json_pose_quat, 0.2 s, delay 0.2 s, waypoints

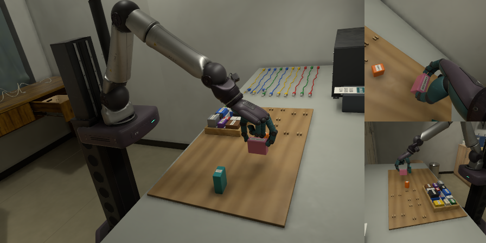R 650 -50 881, 0 0 -100, 100 -1 0, 53, tips 17 14 125, 21 82 125, 4 81 126, -10 40 66, -21 39 60. Base. Camera 861 -785 1300, -49 77 -40, 87 47 -17
{"arm": {"position": [0.650, -0.050, 0.881], "rotation": [0.000, -0.711, -0.703, 0.003], "gripper": 0.053, "thumb": [0.017, 0.014, 0.125], "index": [0.021, 0.082, 0.125], "middle": [0.004, 0.081, 0.126], "ring": [-0.010, 0.040, 0.066], "little": [-0.021, 0.039, 0.060]}, "base": [0.000, 0.000, 0.000]}

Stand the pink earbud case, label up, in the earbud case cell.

{"arm": {"position": [0.575, 0.065, 0.900], "rotation": [0.002, -0.462, -0.887, 0.000], "gripper": 0.038, "thumb": [0.017, 0.023, 0.124], "index": [0.022, 0.078, 0.125], "middle": [0.004, 0.076, 0.125], "ring": [-0.010, 0.041, 0.065]}, "base": [0.000, 0.001, 0.000]}
